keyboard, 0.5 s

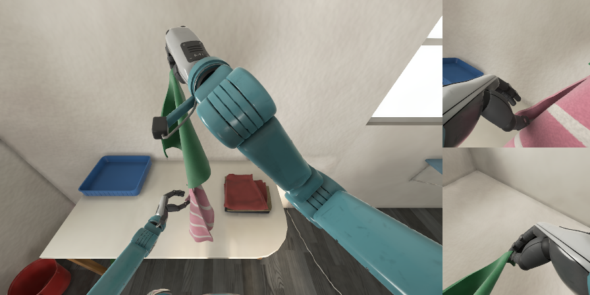R -90 110 363, -35 53 77, -23 -85 48, 0, tips 15 46 121, 22 55 126, 6 54 124. L -160 646 387, 75 38 54, 59 0 -81, 36, tips 15 -22 125, 21 -72 126, 4 -72 125. Base. Head 0 42. Camera 1011, 0 67 74, 100 0 0

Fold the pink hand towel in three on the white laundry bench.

-
